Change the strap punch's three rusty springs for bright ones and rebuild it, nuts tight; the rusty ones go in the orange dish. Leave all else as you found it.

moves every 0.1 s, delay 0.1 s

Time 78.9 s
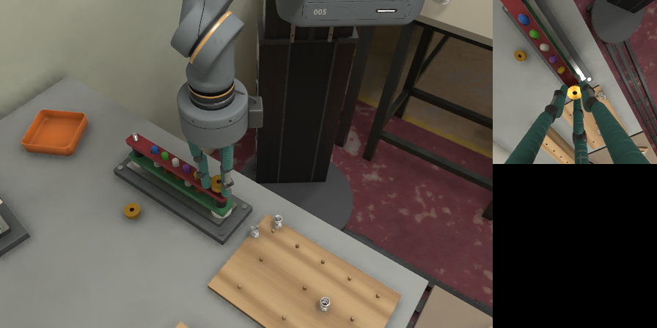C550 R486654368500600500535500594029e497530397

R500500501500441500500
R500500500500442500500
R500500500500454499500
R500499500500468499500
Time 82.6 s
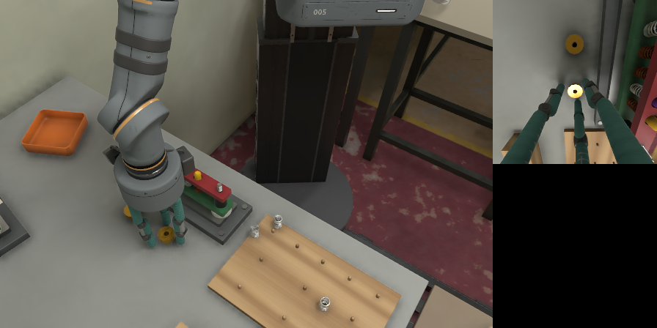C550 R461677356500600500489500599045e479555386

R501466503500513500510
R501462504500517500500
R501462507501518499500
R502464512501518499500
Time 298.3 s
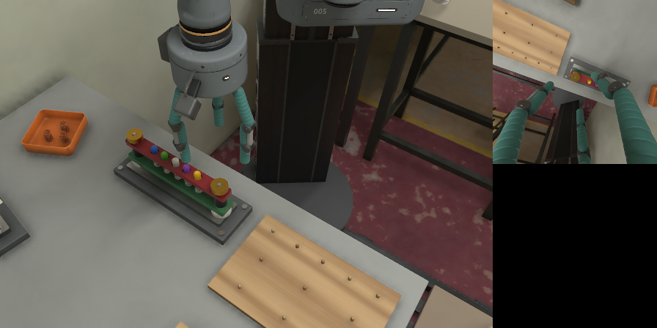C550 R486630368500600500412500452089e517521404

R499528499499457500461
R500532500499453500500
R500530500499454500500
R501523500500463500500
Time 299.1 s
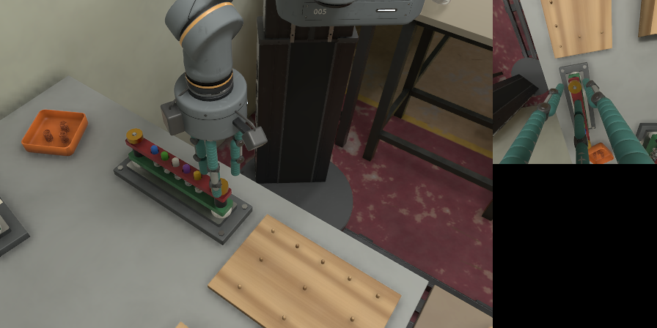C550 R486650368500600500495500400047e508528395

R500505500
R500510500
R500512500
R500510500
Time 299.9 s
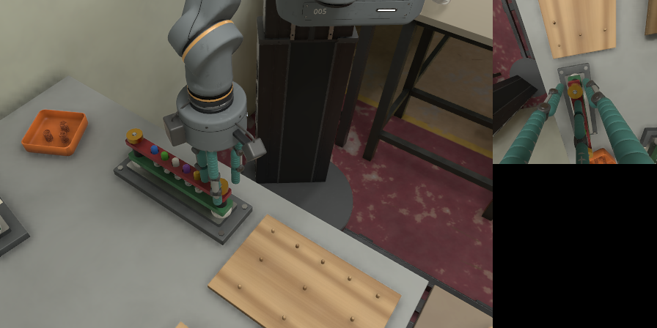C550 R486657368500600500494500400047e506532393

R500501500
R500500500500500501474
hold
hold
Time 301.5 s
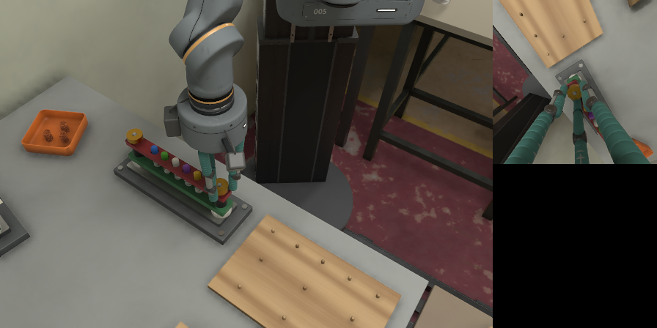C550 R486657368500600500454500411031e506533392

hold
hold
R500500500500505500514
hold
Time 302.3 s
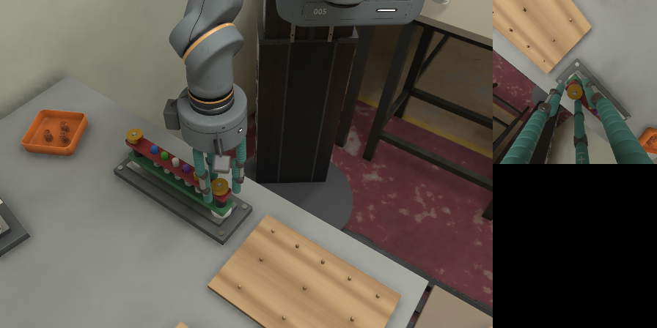C550 R486657368500600500439500421045e507533392

hold
hold
R500492500
R500482500
R501470500
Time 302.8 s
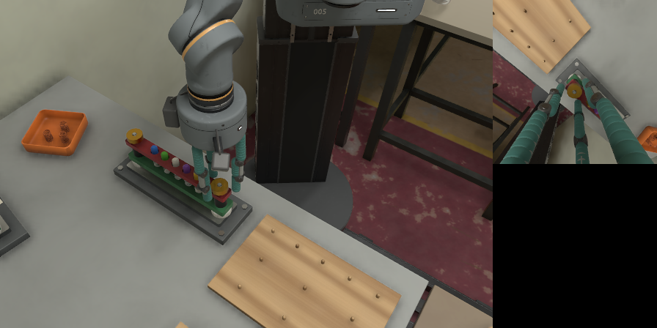C550 R486655368500600500439500421045e507532393

R501460500500500500540
R500456500501500500540
R500458500501500499540
R500468500500500499539
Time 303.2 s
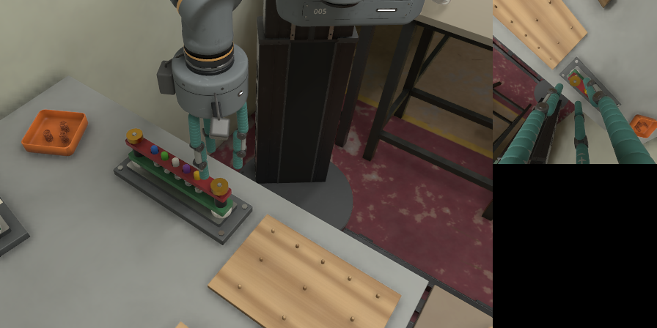C550 R486637368500600500439500421055e514524401

R500479500
R500490499
R500497499
R500500500
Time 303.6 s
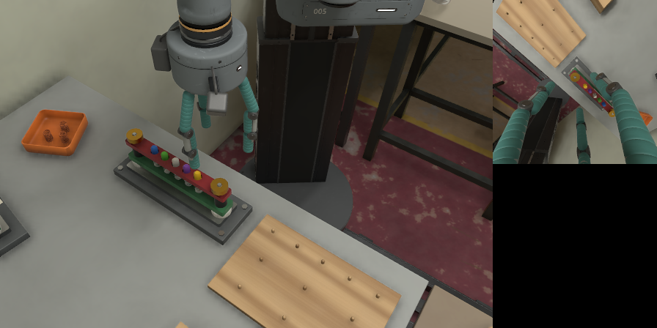C550 R486629368500600500439500421089e516520405

hold
hold
hold
hold
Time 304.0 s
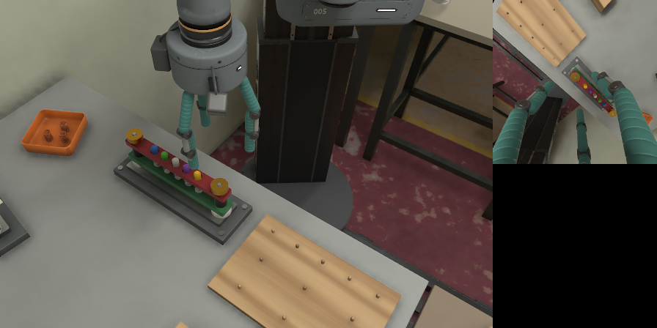C550 R486629368500600500439500421090e516520405

hold
hold
hold
hold
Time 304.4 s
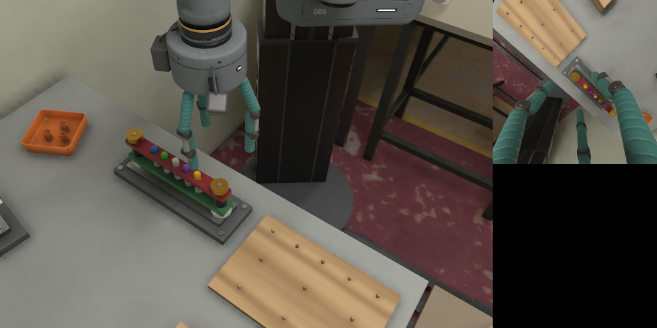C550 R486629368500600500439500421090e516520405

done
